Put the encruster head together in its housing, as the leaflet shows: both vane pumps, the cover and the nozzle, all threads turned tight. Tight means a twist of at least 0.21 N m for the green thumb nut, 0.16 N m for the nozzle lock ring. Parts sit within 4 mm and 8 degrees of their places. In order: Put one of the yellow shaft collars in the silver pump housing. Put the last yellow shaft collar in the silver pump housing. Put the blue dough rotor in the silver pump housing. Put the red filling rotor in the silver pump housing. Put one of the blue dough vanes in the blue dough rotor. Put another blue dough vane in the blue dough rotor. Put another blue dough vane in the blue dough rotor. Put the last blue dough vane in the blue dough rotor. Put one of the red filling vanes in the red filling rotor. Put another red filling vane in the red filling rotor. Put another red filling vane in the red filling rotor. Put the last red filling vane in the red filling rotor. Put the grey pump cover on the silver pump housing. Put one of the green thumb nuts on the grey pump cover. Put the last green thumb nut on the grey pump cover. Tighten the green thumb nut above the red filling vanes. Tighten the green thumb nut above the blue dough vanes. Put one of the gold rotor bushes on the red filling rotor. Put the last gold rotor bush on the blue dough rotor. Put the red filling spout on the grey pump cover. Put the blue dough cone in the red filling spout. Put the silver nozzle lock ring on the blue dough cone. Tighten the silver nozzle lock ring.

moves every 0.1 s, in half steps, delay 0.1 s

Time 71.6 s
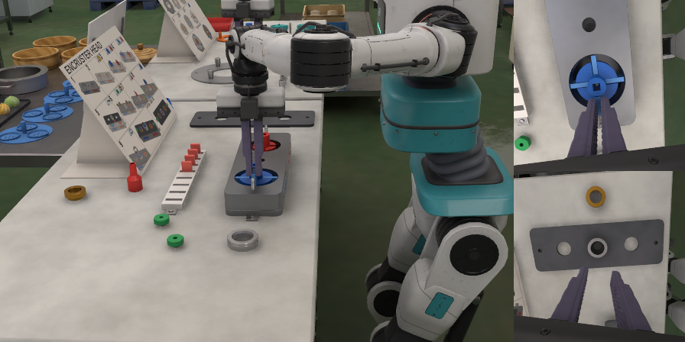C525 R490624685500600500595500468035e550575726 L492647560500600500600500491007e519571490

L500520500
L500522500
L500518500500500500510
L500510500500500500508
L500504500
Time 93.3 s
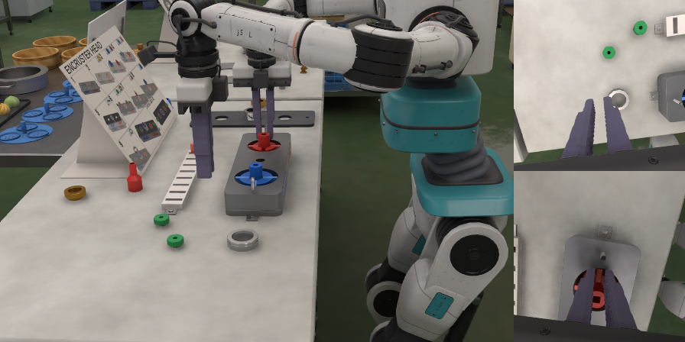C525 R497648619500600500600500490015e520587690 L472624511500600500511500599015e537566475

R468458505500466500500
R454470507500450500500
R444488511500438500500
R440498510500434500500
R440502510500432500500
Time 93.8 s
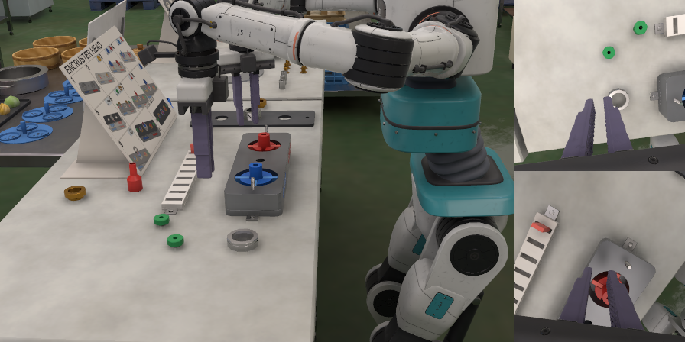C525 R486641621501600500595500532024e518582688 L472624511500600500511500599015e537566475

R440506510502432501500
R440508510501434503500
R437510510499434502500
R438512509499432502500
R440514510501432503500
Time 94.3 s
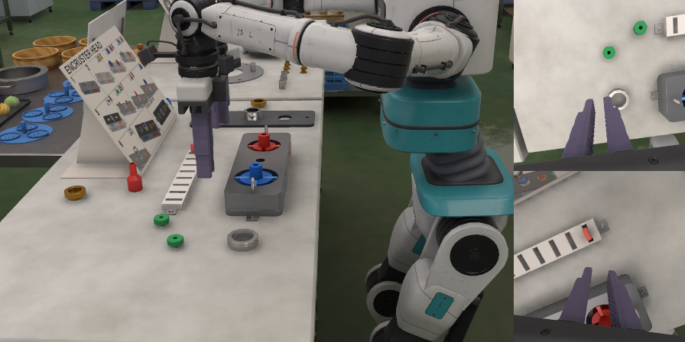C525 R469643623501600500557500582024e516581682 L472624511500600500511500599015e537566475

R443516509501436503500
R451516508500448500500
R465514505500460500500
R481508504501478503500
R493504503501492503500
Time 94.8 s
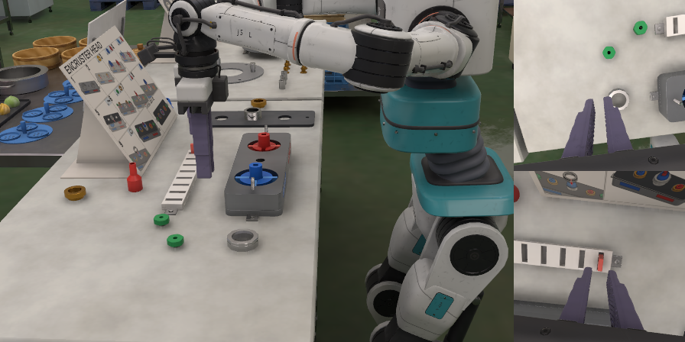C525 R457646625501600500512500599024e514582673 L472624511500600500511500599015e537566475

hold
hold
hold
R500520500
R500540500
R500544500
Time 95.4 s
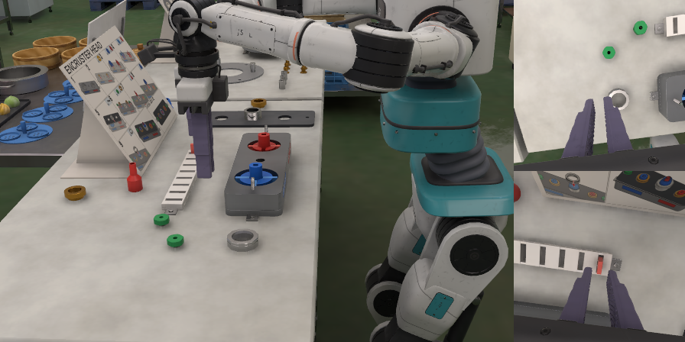C525 R456648625500600500511500599024e514583673 L472624511500600500511500599015e537566475

R500534500500500500476
R500520500
hold
hold
hold
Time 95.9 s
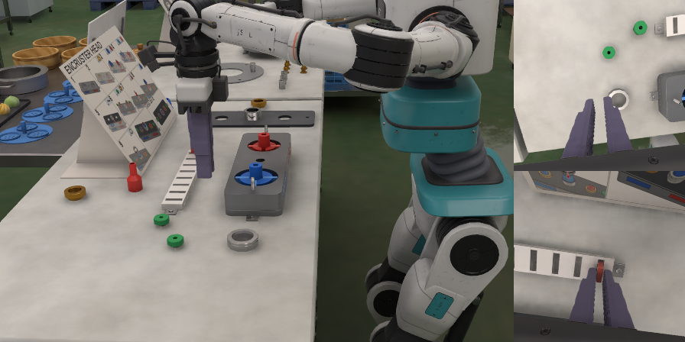C525 R456656625500600500511500599007e514587673 L472624511500600500511500599015e537566475

hold
R500496500
R500480500
R504462498500504500500
R518448491500520500500
R532444481500538500500
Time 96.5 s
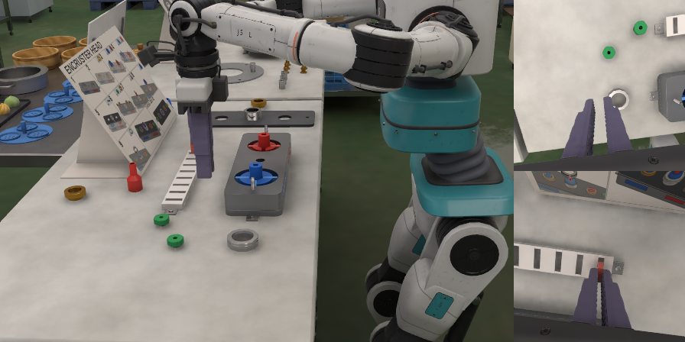C525 R457652625500600500512500599007e514585673 L472624511500600500511500599015e537566475

R547450474500554500500
R556458468501562498500
R557468469499564497500
R556474468498566499500
R557480466498566499500
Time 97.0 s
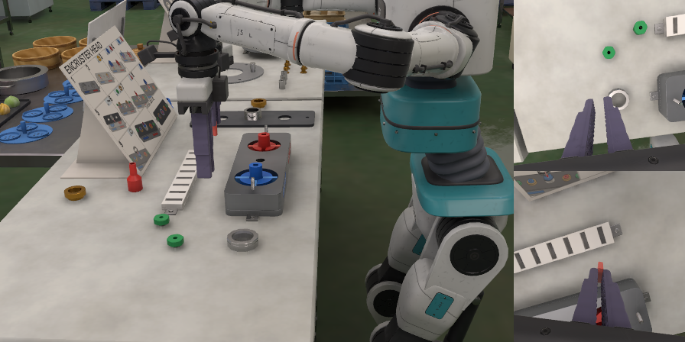C525 R469639618500600500558500582007e515579677 L472624511500600500511500599015e537566475

R557482466499566497500
R559486467501566498500
R559488467500566500500
R557492466498566499500
R555500469498564499500
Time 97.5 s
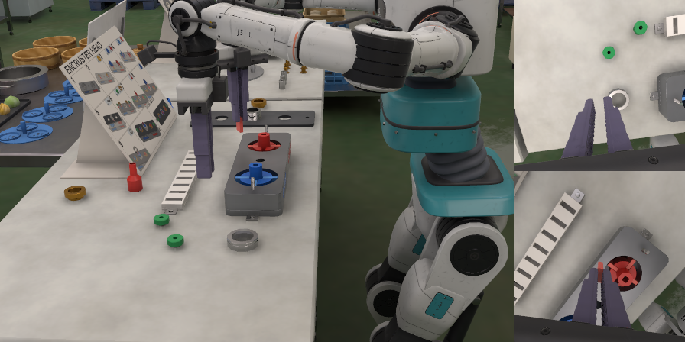C525 R484635610500600500592500538007e515578677 L472624511500600500511500599015e537566475

R546516476501552498500
R534530482501540498500
R517534492498522499500
R506532499
R501522503
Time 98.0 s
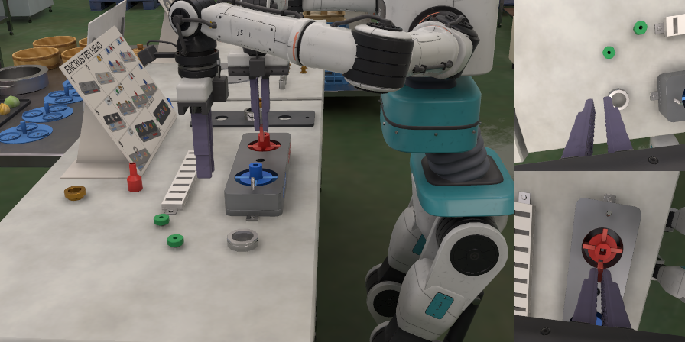C525 R496639603500600500600500490007e515580676 L472624511500600500511500599015e537566475

R499512502500500500500
hold
hold
hold
R501508503
R502516504
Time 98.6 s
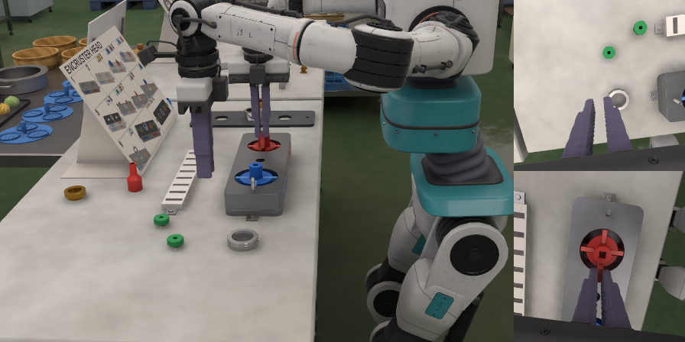C525 R496643604500600500599500490007e515582676 L472624511500600500511500599015e537566475

R501518503
R500516500
R500510500
R500504500
hold
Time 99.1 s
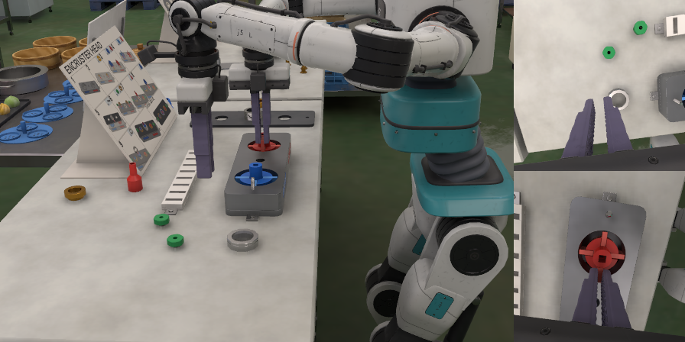C525 R496646604500600500599500490007e515584677 L472624511500600500511500599015e537566475

hold
R500510500500502500500
R500520500
R500522500
R500518500500500500510
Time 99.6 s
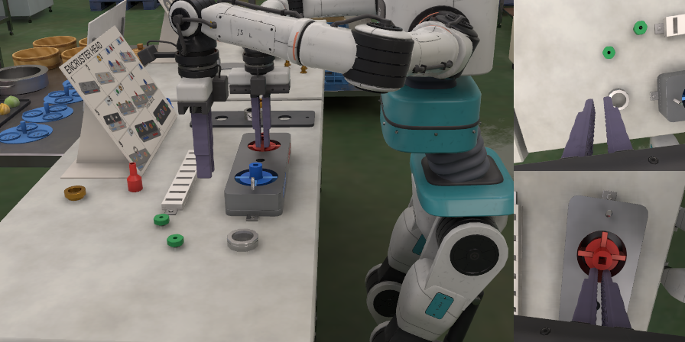C525 R496649604500600500599500489007e515585677 L472624511500600500511500599015e537566475

R500510500500500500508
hold
hold
R500496500
R500480500
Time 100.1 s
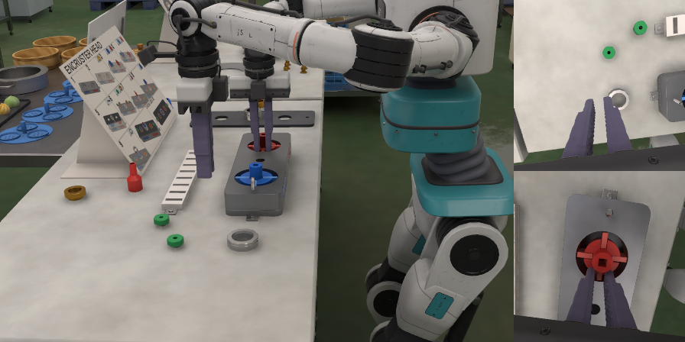C525 R496651604500600500599500489015e515586677 L472624511500600500511500599015e537566475

R501462503500500500540
R499454519500500500540
R497458539500500500540
R494472573500500500540
R493488602500500500540
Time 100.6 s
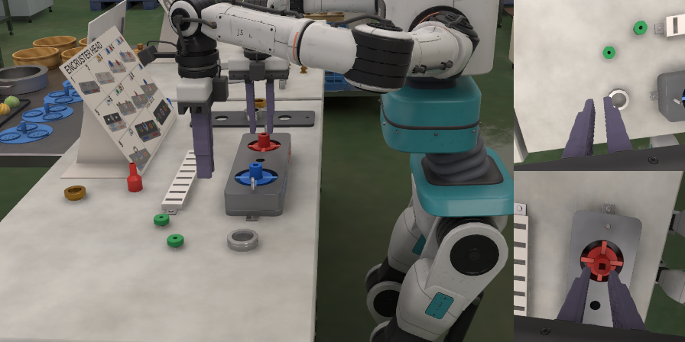C525 R496641610500600500599500489038e516582681 L472624511500600500511500599015e537566475

R492500615500500500523
R492506618
R492508618
R493510616
R492510615
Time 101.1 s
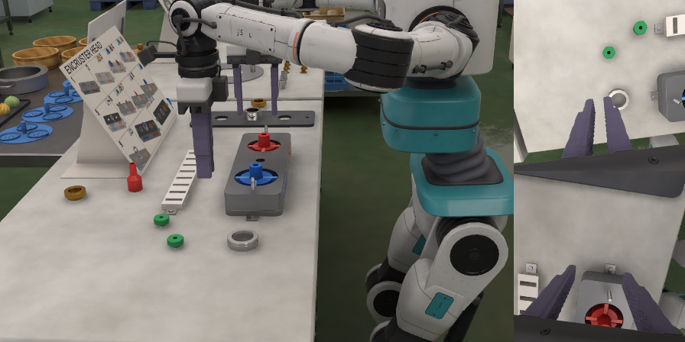C525 R493642642499600499599500489072e528582706 L472624511500600500511500599015e537566475

R490512617
R492514618
R493514616
R491516613
R492518604
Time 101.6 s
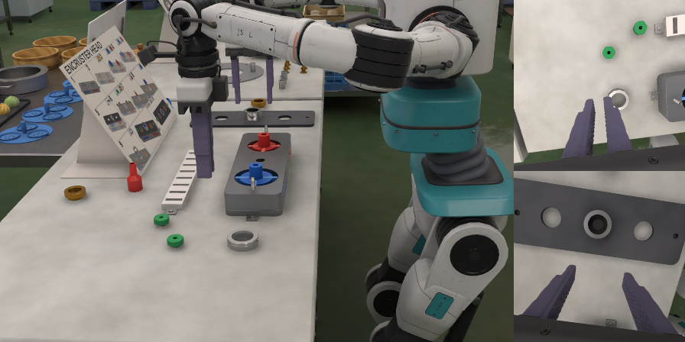C525 R491645674500600499599500489072e546584723 L472624511500600500511500599015e537566475

R494516580
R496512553
R499508526
R499504509
hold
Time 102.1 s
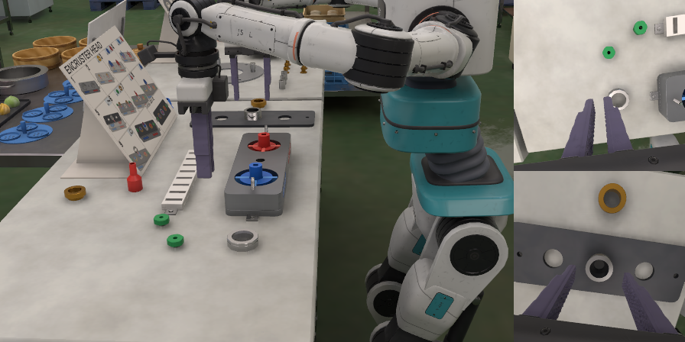C525 R490649690500600499599500489072e555585728 L472624511500600500511500599015e537566475

R500500500
hold
hold
R500516500
R500534500
R501544498
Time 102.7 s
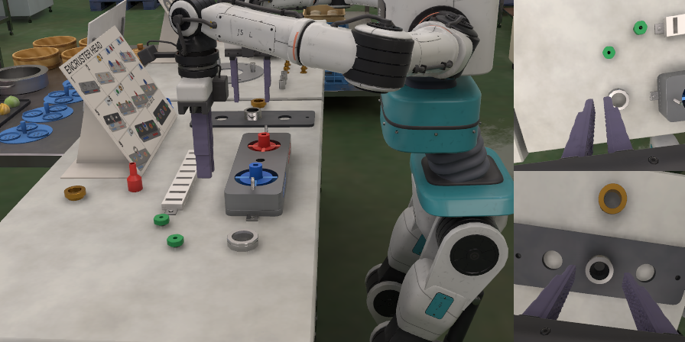C525 R490651690500600500599500489072e555585728 L472624511500600500511500599015e537566475

R499544497
R498538499e497504498
R500528500500498500464
R500514500
R500504500500500500500
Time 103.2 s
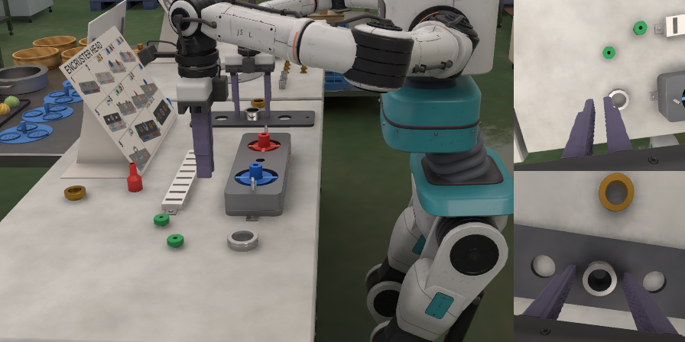C525 R490661690500600500599500490072e554588728 L472624511500600500511500599015e537566475

R500500500
hold
hold
R500496500
R501480496500498500500
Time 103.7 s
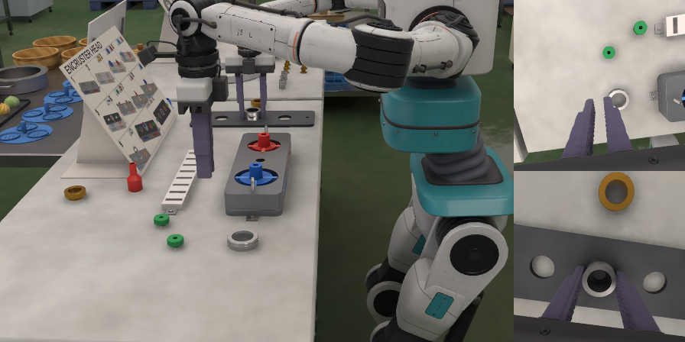C525 R490661690500600500599500489047e555588728 L472624511500600500511500599015e537566475

R499460487500494500500
R495440465500484500500
R496430439500474500500
R495436415500464500500
R495448397500454500500
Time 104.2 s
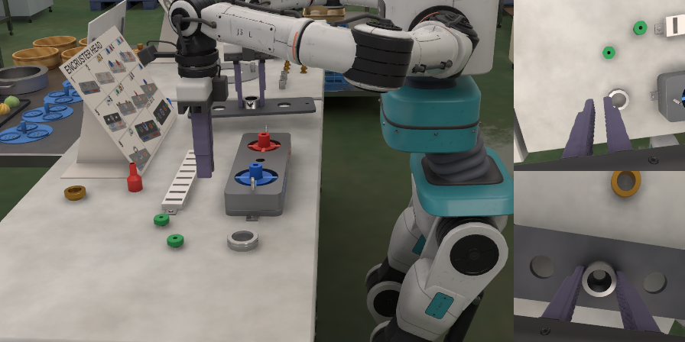C525 R489649680500600500600500505047e551585726 L472624511500600500511500599015e537566475

R494460392500450500500
R493468389499450502500
R493474386499450502500
R493478386500450500500
R493480386500450500500e440484425
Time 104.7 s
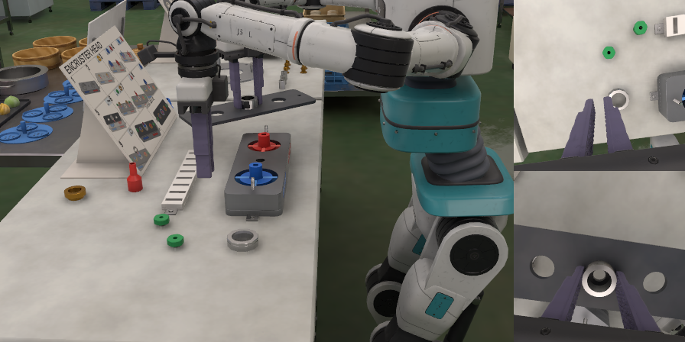C525 R488640650501600501586499551047e533582712 L472624511500600500511500599015e537566475

R494482385497450501500e446486422
R494486385497448501500e453492417
R493488386499448502500e457490410
R493490386499450502500
R494492385499450502500
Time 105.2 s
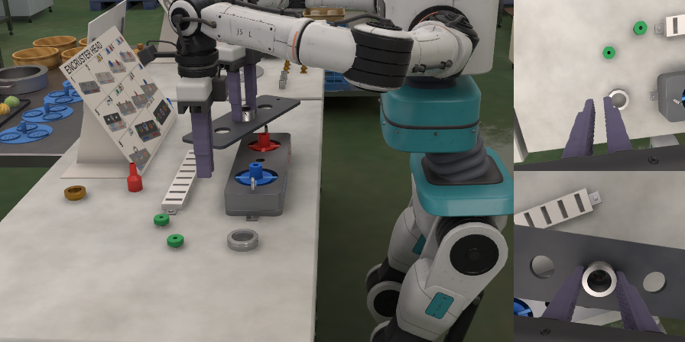C525 R486637619501600501551499586047e518579688 L472624511500600500511500599015e537566475

R495496390499452502500
R495498400499456502500
R495500426499468502500
R495500453499480502500
R497500479499490502500
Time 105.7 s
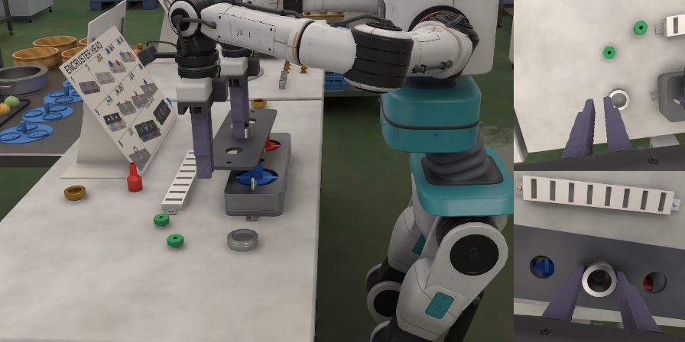C525 R485637593500600501514499599047e513578662 L472624511500600500511500599015e537566475

R498498492499496502500
hold
hold
R500496500
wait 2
R516502498
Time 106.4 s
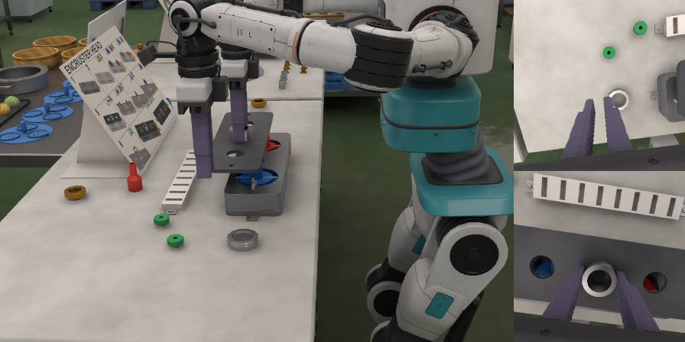C525 R484637591500600500511500599047e513578660 L472624511500600500511500599015e537566475

R531508497
R538510497
R538510497
R531512497
R518512498
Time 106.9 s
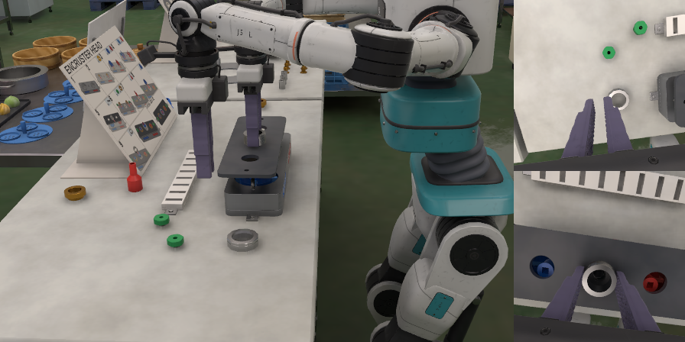C525 R493641590499600500511500599047e513580662 L472624511500600500511500599015e537566475

R508512498
R503512499
R502506501
hold
hold
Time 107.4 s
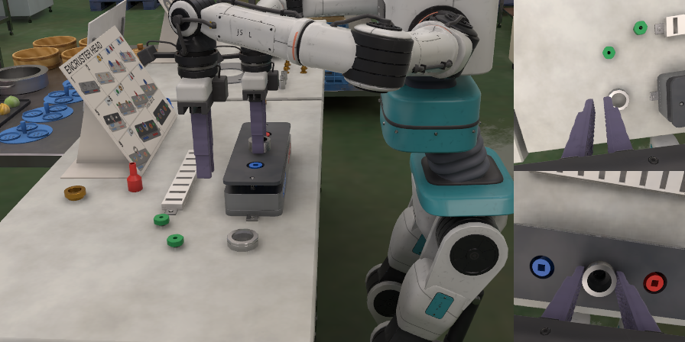C525 R495644590500600500511500599047e513582662 L472624511500600500511500599015e537566475

R500496500
R500498500
R500508500
R500516500
R500518500
R500516500
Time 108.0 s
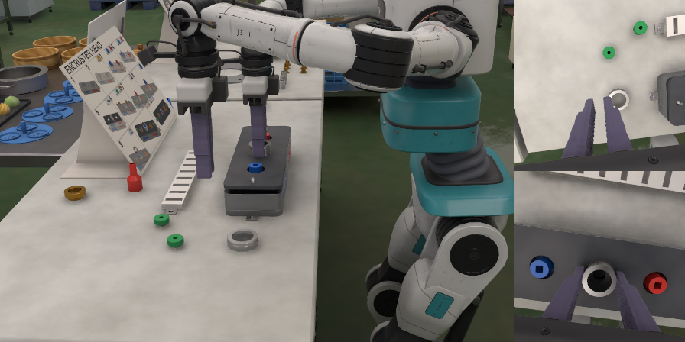C525 R495647590500600500511500599047e513583662 L472624511500600500511500599015e537566475

hold
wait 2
R500502500500500500510
R500502500500500500508
hold
hold
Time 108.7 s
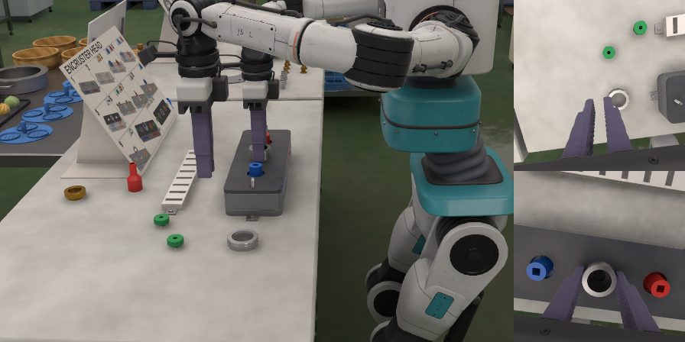C525 R494649590500600500511500599047e513584662 L472624511500600500511500599015e537566475

hold
hold
R502488501 L495504507500494500539
R500468500 L486510517500484500500
R498450513 L473520532500470500500
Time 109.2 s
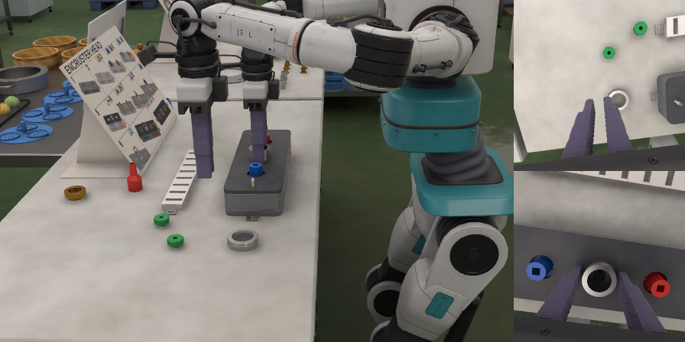C525 R495648590500600500511500599055e513584662 L471624511500600500509500600015e537566475

R499442538 L459532550500454500500
R499444569 L448540562500444500500
R497454600 L445544567500440500500
R496464616 L444548568501438503500
R497470621 L444552568501436503500e446506562
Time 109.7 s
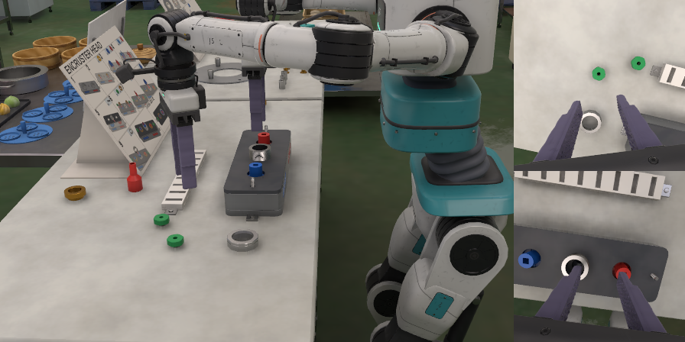C525 R494634604499600500511500599055e515577676 L460633525501600500466500594054e524566486

R498478624 L446556565502438501500
R496482626 L449560560502444501500
R496484626e556482592 L461556546501456503500
R498486627e564478587 L476544527501474503500
R499486625e567492579 L488528514501488503500
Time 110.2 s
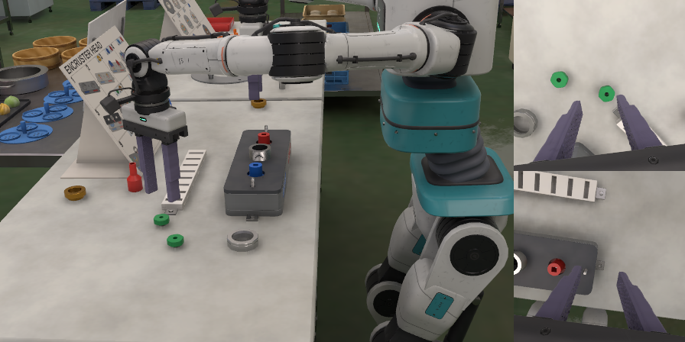C525 R493628638499600499511501599055e527575704 L447649541501600500423501563054e510571503

R498490624e566502569
R496492626e566502559 L499504502500498500500
R496492626
R496492623
R497492621
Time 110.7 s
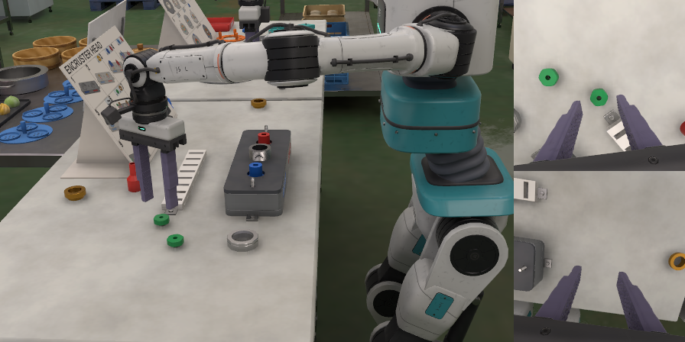C525 R492625672500600499511501599055e546574723 L445653543500600500419500558054e509573505

R498496605
R499498577
R498498545
R499498519
R499500504
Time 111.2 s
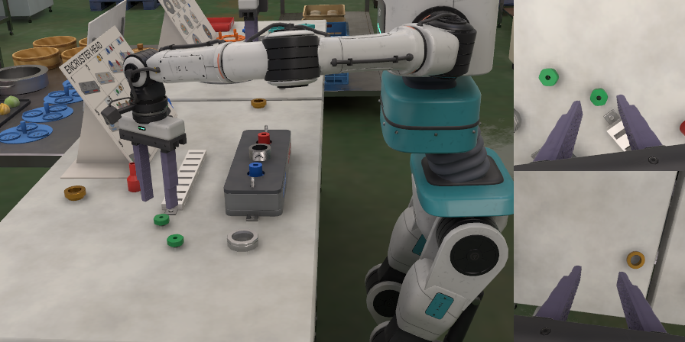C525 R492624697500600499511501599055e557576729 L445652543500600500419500558054e509573505

hold
hold
L500514500
L500528500
L501538498
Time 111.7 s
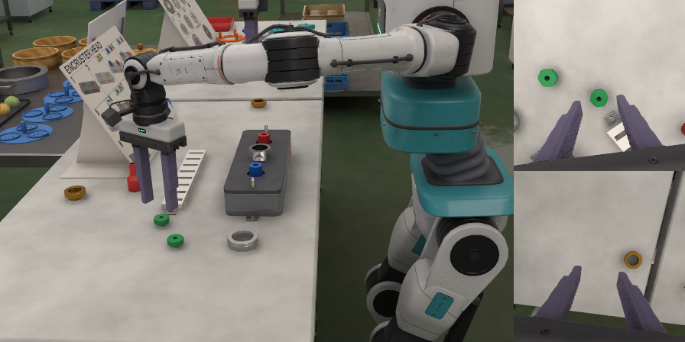C525 R492624697500600500511500599055e557576729 L445655543500600500419500558054e509574505

L500538500
L501534498
L500524500500500500469
L500512500
hold
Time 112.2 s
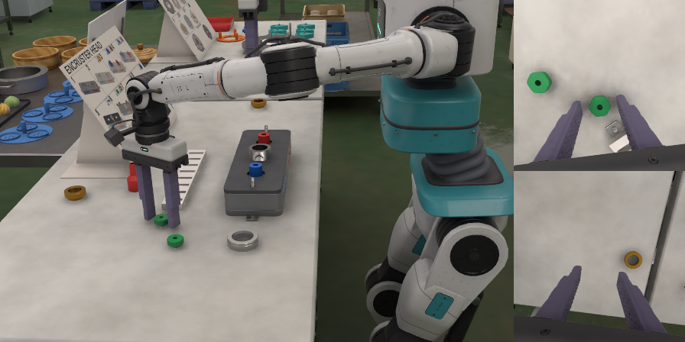C525 R492624697500600500511500599055e557576729 L445663543500600500419500558054e508578506

hold
hold
hold
L502496501
L504480505
L510462517e506474495
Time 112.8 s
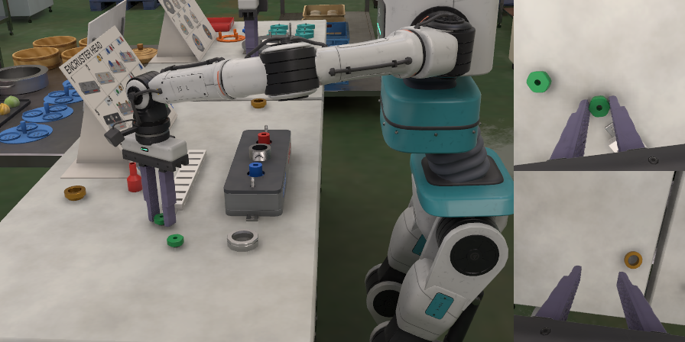C525 R491624697500600500511500599055e557576729 L446662543500600500419500558031e508578506

L527448545e502466501
L544446571e500466507
L556452589e498470513
L561460595e494472523
L563466599e491474530
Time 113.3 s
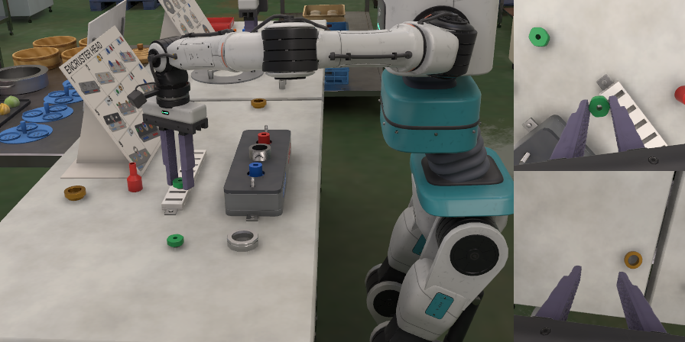C525 R492624697500600500511500599055e557576729 L456649560500600500419500558031e508570507

L563470599e490478537
L564474602e487478547
L564476602
L564480602
L566482603
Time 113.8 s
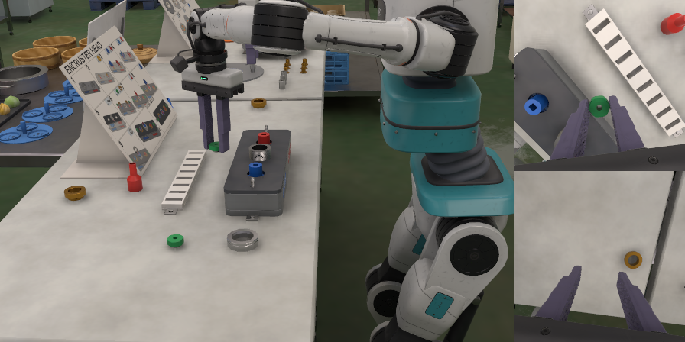C525 R492624697500600500511500599055e557576729 L473642587500600499419501558031e505564519

L566482603e492484572
L564484602e498478578
L563486599e500486582
L558490593e503494577
L546496570
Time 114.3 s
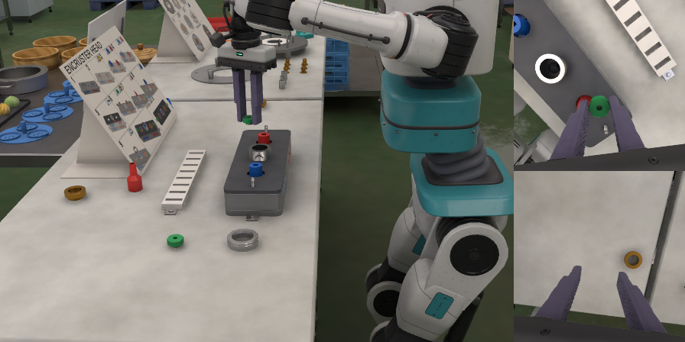C525 R492624697500600500511500599055e557576729 L491637615500600499419501558031e503559540

L529500546
L515500525
L505500511
L502500504502500501500
hold
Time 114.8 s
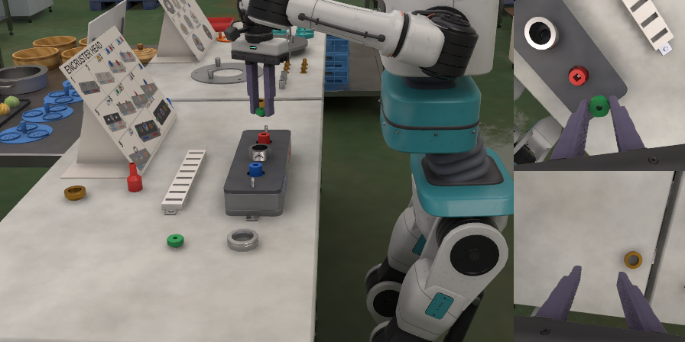C525 R491624697500600500511500599055e557576729 L497637624500600500419500558031e504559551

hold
hold
L504516505
L509530511
L509534511
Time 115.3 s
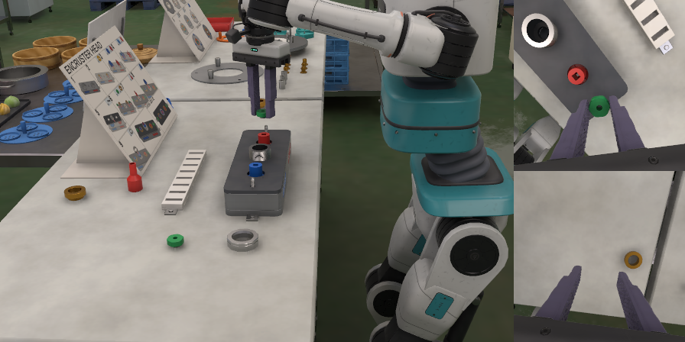C525 R492624697500600500511500599055e557576729 L497638625500600500419500558031e504560551

L506528509
L504524505
L500518500
hold
L500502500
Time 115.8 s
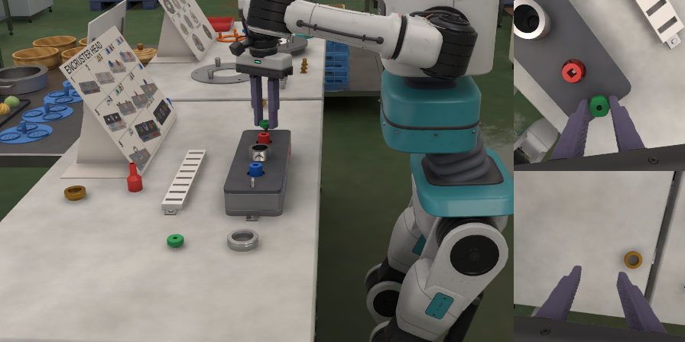C525 R492624697500600500511500599055e557576729 L498646627500600500419500558031e503564553

hold
L500500500
L500502500
L500506500
L500510500500500500510
L500506500500500500508
hold
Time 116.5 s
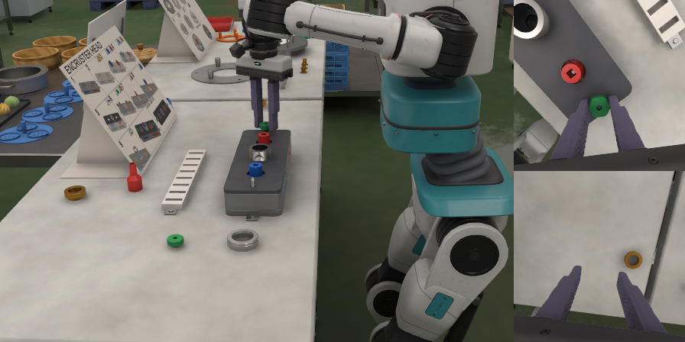C525 R492624697500600500511500599055e557576729 L499647627500600500419500558031e503565553

hold
hold
hold
L500498500500500500515
L498482499
L497464493
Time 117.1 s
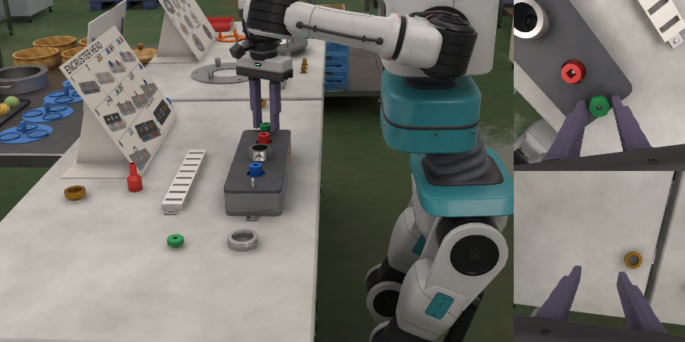C525 R491624697500600500511500599055e557576729 L499647627500600500419500558039e503565553

L485460465500496500500e500474464
L473468433500492500500e498476436
L460482410500488500500e498484414
L456494397500484500500e503490407
L454500394498484499500
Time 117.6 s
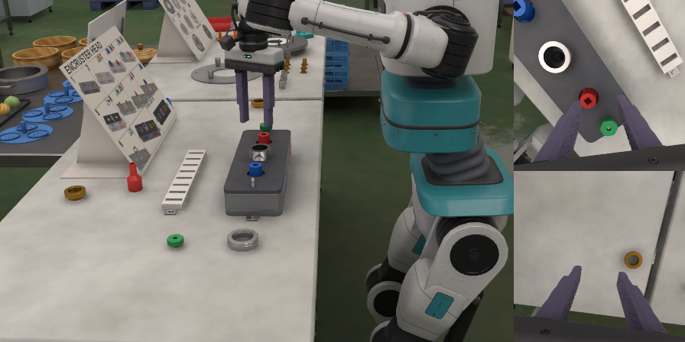C525 R491624697500600500511500599055e557576729 L492639611499600501415499552054e503560540

L456504395498486499500
L456508395498486499500
L454512394498484499500
L454514394498484499500e525506425
L456514395499486502500
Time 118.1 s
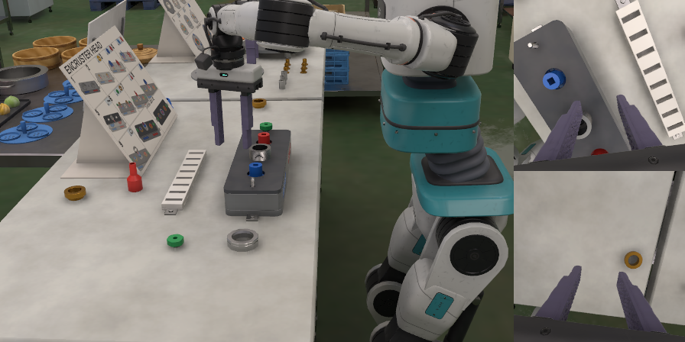C525 R492624697500600500511500599055e557576729 L479641582500600501408500539054e507562515

L456512395499486502500
L456514395498484499500
L453516395498484499500
L453518395499486502500e525514456
L456518395499486502500e524514461
